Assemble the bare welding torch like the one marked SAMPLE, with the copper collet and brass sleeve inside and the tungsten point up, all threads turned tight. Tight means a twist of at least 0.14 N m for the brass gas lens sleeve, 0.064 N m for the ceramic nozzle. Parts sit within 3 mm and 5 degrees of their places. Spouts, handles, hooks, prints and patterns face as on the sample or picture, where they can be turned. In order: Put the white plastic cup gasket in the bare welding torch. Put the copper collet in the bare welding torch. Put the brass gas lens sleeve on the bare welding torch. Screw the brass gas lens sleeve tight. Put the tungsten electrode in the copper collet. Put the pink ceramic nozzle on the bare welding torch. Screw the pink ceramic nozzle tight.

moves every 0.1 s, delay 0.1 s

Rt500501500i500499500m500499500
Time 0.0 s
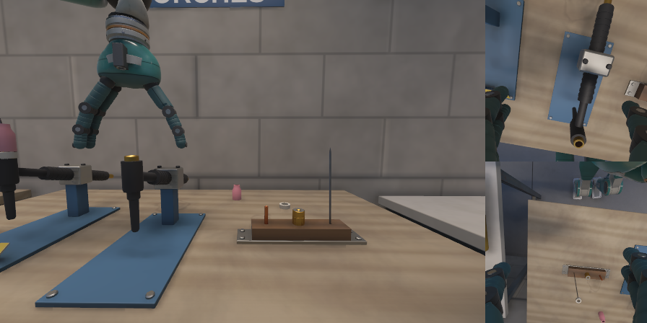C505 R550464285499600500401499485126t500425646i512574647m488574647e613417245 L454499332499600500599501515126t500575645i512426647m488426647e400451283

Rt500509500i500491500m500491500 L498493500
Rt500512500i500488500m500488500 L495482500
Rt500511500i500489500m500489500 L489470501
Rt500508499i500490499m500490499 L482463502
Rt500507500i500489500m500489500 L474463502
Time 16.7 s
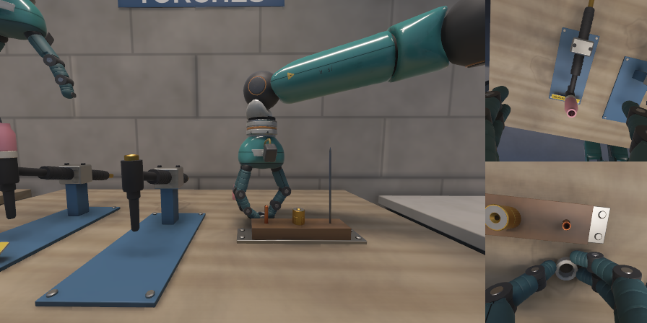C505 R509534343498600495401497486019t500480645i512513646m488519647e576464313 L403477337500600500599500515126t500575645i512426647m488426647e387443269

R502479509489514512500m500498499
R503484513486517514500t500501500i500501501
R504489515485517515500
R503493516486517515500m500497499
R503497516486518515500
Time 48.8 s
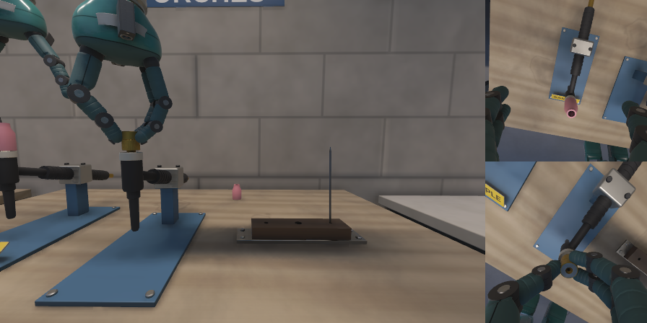C505 R462497313498600502584501554009t500487645i512511646m488514646e538442307 L403477337500600499599501515126t500575645i512426647m488426647e387443269

R500501499500559502500e500489496
R500501499499559501500
R500501499499558502500
R500501499499558502500e499487494
R500501499499558502500
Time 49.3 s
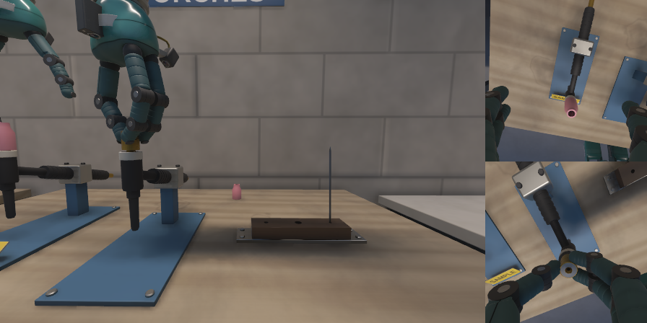C505 R463497314498600502580503440009t500487645i512511646m488514646e538436304 L403477337500600500599501515126t500575645i512426647m488426647e387443269

R499501499499559501500
R499501498499559501500
R499501498499558502500
R499501498499558502500
R499501498499558502500e497486491
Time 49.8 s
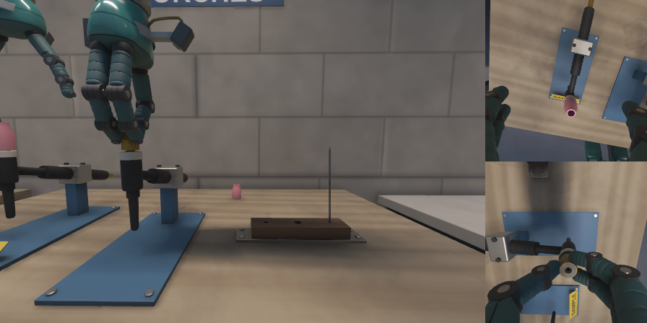C505 R463497314498600501482501402009t500486645i512511645m488514646e538430301 L403476337500600500599501515126t500575645i512426647m488426647e387443269

R498501498500558502500
R498501498500557502500
R498501499499549501500
R498501499499537501500t500510496i500496499m500492498
R498501500499520500500t500503499i500499500m500497500
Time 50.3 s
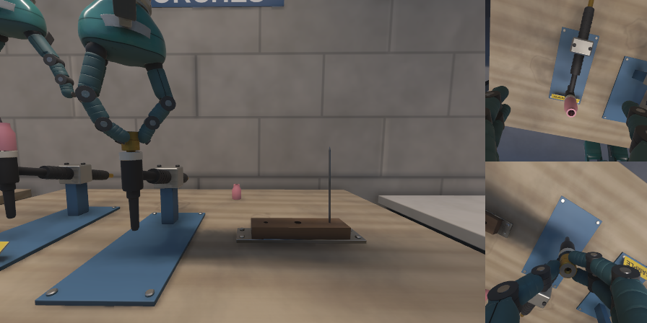C505 R464497314498600502410499457009t500486645i512511645m488513646e536423297 L403476337500600500599501515126t500575645i512426647m488426647e387443269

R498500500498505499500t500499500i500501500m500501500
R498500501499497498500t500498500i500502500m500502500
R498500501500492499500t500497500i500504500m500503500
R499500501500481500500t500497500i500505500m500505500
R499500501500470500500i500504500m500503500
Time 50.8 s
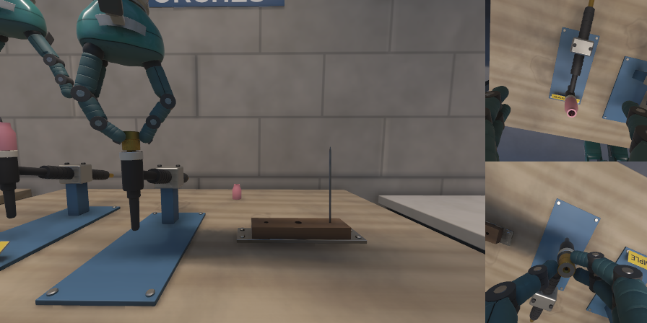C505 R463497314500600500412500453016t500482646i512514646m488516646e535424297 L403477337500600500599500515126t500575645i512426647m488426647e387443269

R499500501500458500500t500498499m500501499
R499499501499449499500i500502501m500501500
R499500500499445499500t500499500i500503501
R499501500500444500500m500502501e501510507
R499500500500443500500
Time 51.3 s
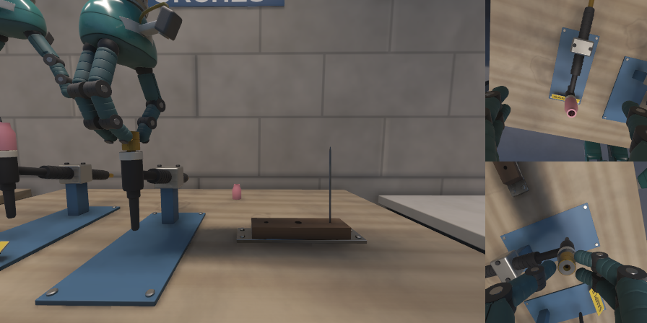C505 R463497314500600500490500400022t500480645i512518646m488519646e536431301 L403477337500600500599500515126t500575645i512426647m488426647e387443269

R499500499500444499500t500499500
R499501499499444499500i500501500
R499500500499444499500
R499500500500444499500
R500500499500444500500
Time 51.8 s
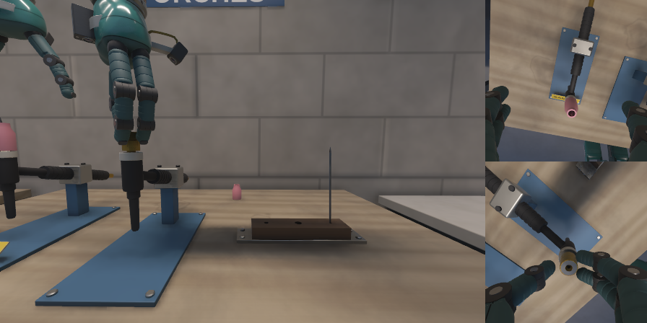C505 R462497314500600500582500443024t500479645i512519646m488519647e536438305 L403477337500600500599500515126t500575645i512426647m488426647e387443269

R500500498499444500500e501508504
R500501499499444499500
R500501499500445499500
R500500499500445500500
R501500499499444500500
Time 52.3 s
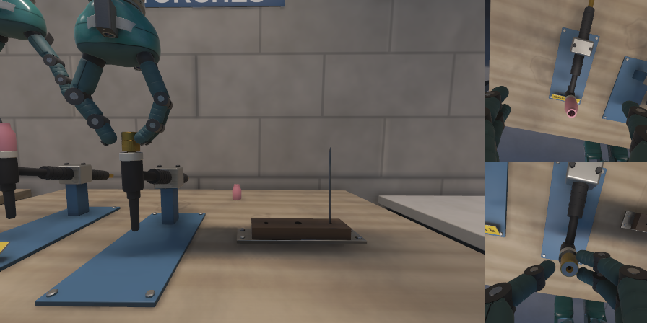C505 R462497313500600500590500543024t500479645i512520646m488519647e537443307 L403477337500600500599500515126t500575645i512426647m488426647e387443269

R501500500499444499500
R501500500500443499500e500506502
R501500499500444499500
R501500500499444499500
R501500500499444499500
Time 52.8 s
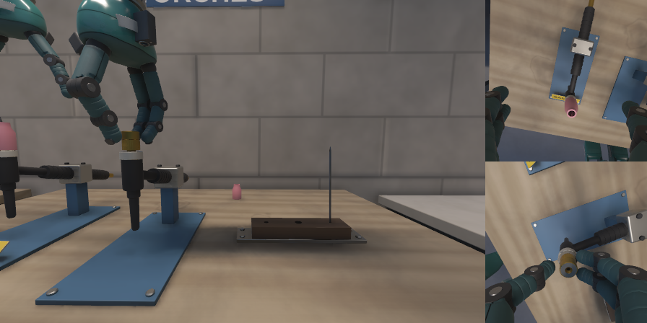C505 R463497313500600500506500600024t500479645i512520646m488519647e537447309 L403476337500600500599500515126t500575645i512426647m488426647e387443269

R501501500499444500500
R501500500499444500500
R501500500500444499500e500503501
R500500501500446499500t500504500i500496500m500496500
R500500501499454499500t500505500i500495500m500495500
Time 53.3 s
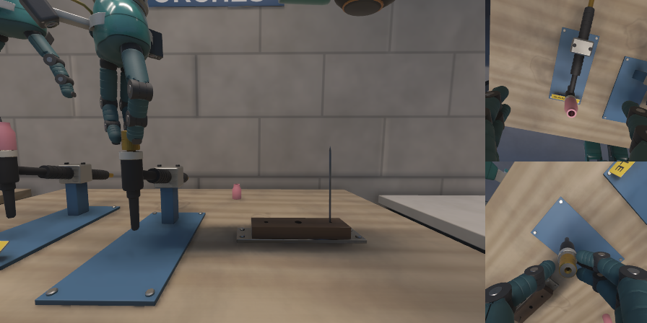C505 R463497313500600501417500555023t500479645i512519646m488519647e537450310 L403476337500600500599500515126t500575645i512426647m488426647e387443269

R500501500499464500500m500495500
R500500500500479500500t500505500i500495500m500495500
Rt500502500i500495500m500495500
Rt500499500i500495500m500499500
Rt500503498i500498499m500497498
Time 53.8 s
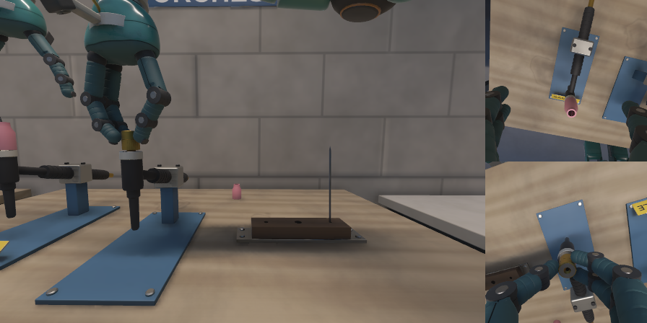C505 R463497313500600500403500524013t500483646i512513647m488514647e537451310 L403476337500600500599500515126t500575645i512426647m488426647e387443269

R500500501500503500500t500510496i500496498m500493497
R500500500500515500500t500514495i500494497m500491496
R500500500500529501500t500510497i500495498m500493498
R500500500501542501500
R499500499501551500500i500495498
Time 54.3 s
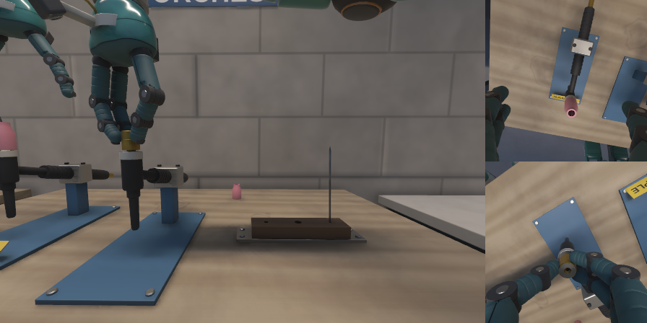C505 R463497313500600500420500560010t500485645i512512646m488513647e537450310 L403476337500600500599500515126t500575645i512426647m488426647e387443269

R499500499500556500500m500492497e500492498
R499500500500557501500
R499500500501557501500
R499500499501558501500
R499500500501557501500e500490497
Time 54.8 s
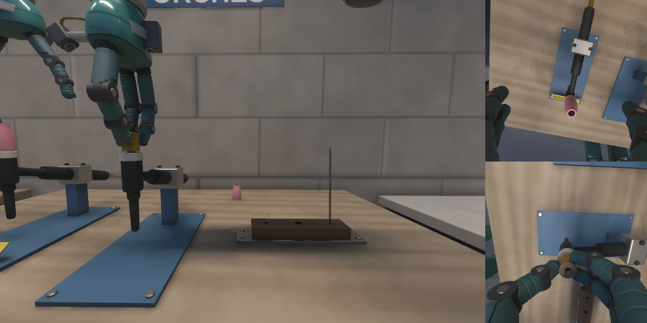C505 R463498313500600500514500599010t500486645i512512646m488514647e537447308 L403477337500600500599500515126t500575645i512426647m488426647e387443269

R499500500500557501500t500509496i500494497
R499500500500557501500t500508497i500494498
R499500500500557501500m500491497
R499500500501557500500t500510496i500492497m500490496
R499500500501557500500t500511495i500491496m500489495e498489495
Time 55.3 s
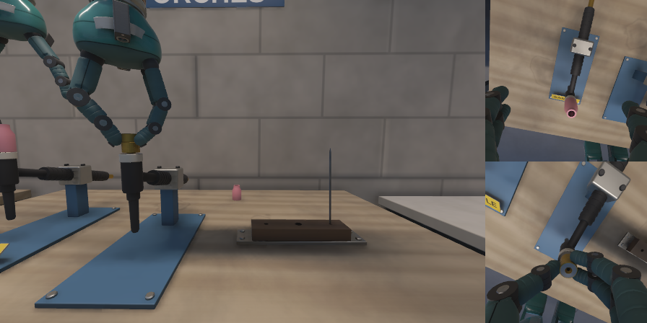C505 R462498313500600500594500534010t500486645i512512646m488514647e537443307 L403477337500600500599501515126t500575645i512426647m488426647e387444269

R499500500501556501500t500512495m500488495
R499499500500557501500t500511495i500490496
R499499500500556501500
R499499500501557501500e500487494
R499499499501557501500
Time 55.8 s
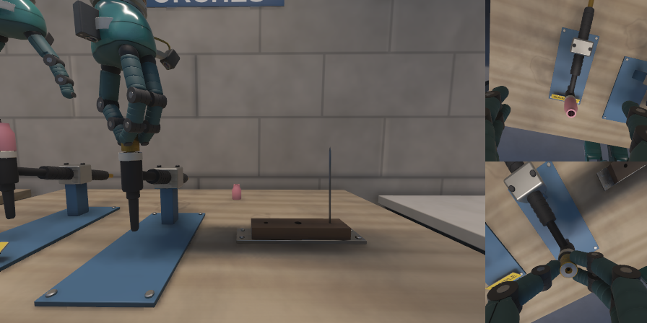C505 R463498314500600500576500434009t500487645i512512646m488514646e537437304 L403477337500600500599501515126t500575645i512426647m488426647e387443269

R499499499501557501500
R499499499500556501500
R499499499500557501500
R499499499501557501500e498486491
R499499499501557501500
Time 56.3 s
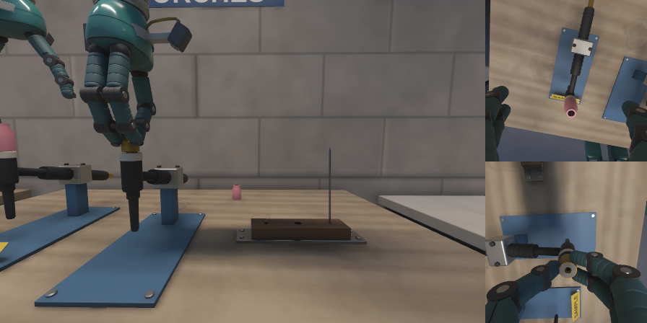C505 R463498314500600500489500401009t500486645i512512646m488513646e536432302 L403477337500600500599501515126t500575645i512426647m488426647e387443269

R499499499501557501500
R499499500501555501500
R498499500500547501500i500492497m500490497
R498499500500536501500t500510496i500494497m500492497
R499499500500519500500t500503499i500498499m500498499
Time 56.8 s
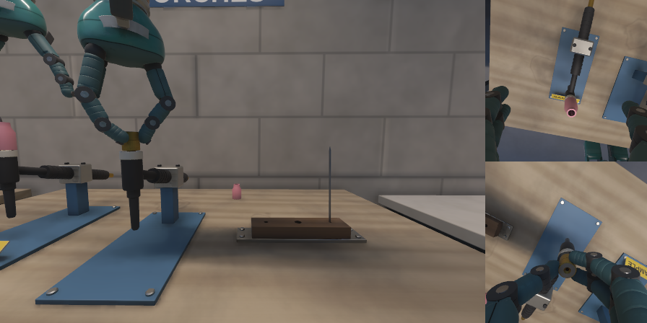C505 R464498314500600500409500458009t500485645i512511646m488512646e535425297 L403476337500600500599500515126t500575645i512426647m488426647e387443269

R499499501500505500500t500499500i500501500m500501500
R499499501500497500500t500498500i500502500m500502500
R499499501500492500500t500497500i500504500m500503500
R500500501500482500500t500497500i500504500m500504500
R500501501500470500500i500504500m500504500
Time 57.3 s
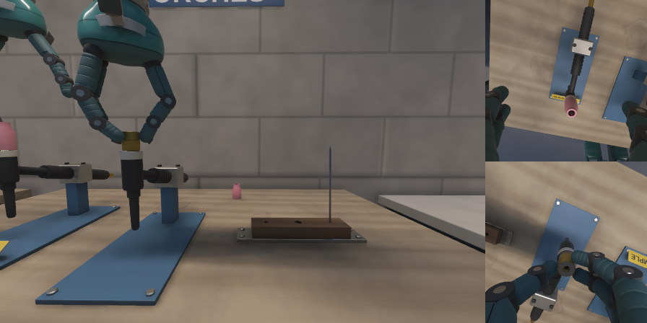C505 R463497314500600500413500450017t500481646i512515646m488516646e535425298 L403476337500600500599500515126t500575645i512426647m488426647e387443269

R500500501500458500500i500503500
R499500500500449500500i500503500m500502500e502509507
R499500500500445499500t500499500m500502500
R499501500500444499500
R499501500499444499500i500501501
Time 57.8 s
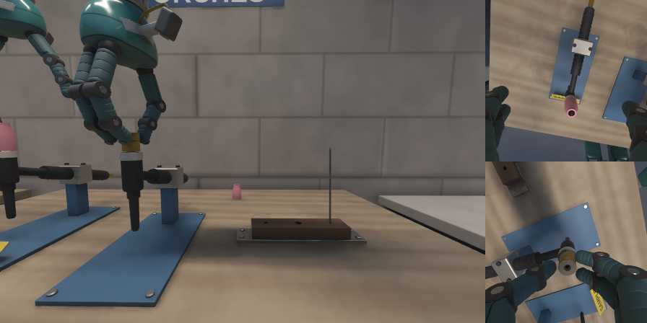C505 R463498314500600500489500401022t500480646i512519646m488519646e536431302 L403477337500600500599500515126t500575645i512426647m488426647e387443269

R499500500499444499500
R499500500499444500500
R499500499500445500500
R500500499500444499500e500507503
R500501499500444499500
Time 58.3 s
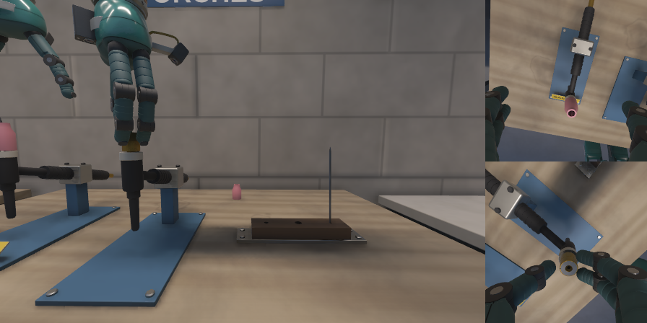C505 R463497314500600500581500441023t500479646i512520647m488520646e537437305 L403477337500600500599500515126t500575645i512426647m488426647e387443269

R499500499499444500500
R500500499499444500500
R500500499500444499500
R500500499500444499500
R500500499499445499500
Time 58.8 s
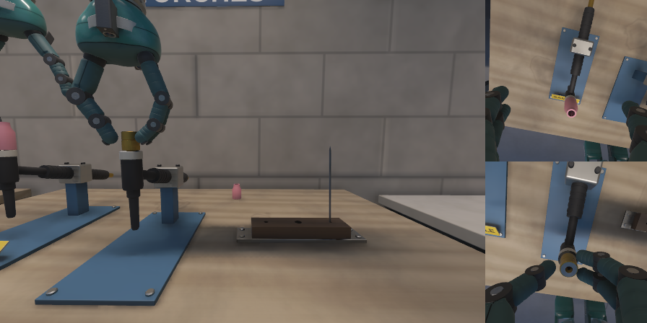C505 R462497313500600500595500533023t500479646i512520647m488520646e537442307 L403476337500600500599500515126t500575645i512426647m488426647e387443269

R501501499499444500500e502506503
R501500500500444500500
R501500500500445500500
R501501500499445499500
R501500500499444499500
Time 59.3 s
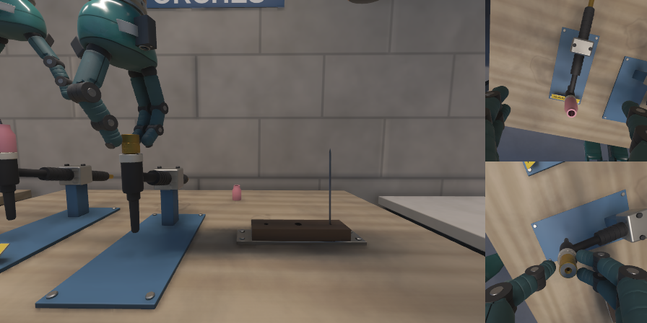C505 R463498313500600500509500600023t500479646i512520647m488520646e537448309 L403477337500600500599500515126t500575645i512426647m488426647e387444269

R501500500500444499500
R501500500500444499500
R501500500499444499500
R501500500499445500500t500504500i500495500m500496500
R500500501499453500500t500505500i500494500
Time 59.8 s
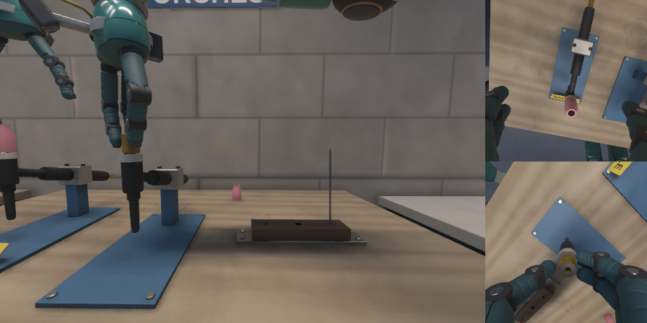C505 R463498313500600500418500557022t500480646i512519647m488519646e537452310 L403477337500600500599500515126t500575645i512426647m488426647e387444269

R500500501500464499500t500505500i500494500m500496500
R500500500500480499500t500505500i500494500m500495500
R500500500500493500500t500501500i500495500
Ri500499499m500495500
Rt500504499i500497499m500499500
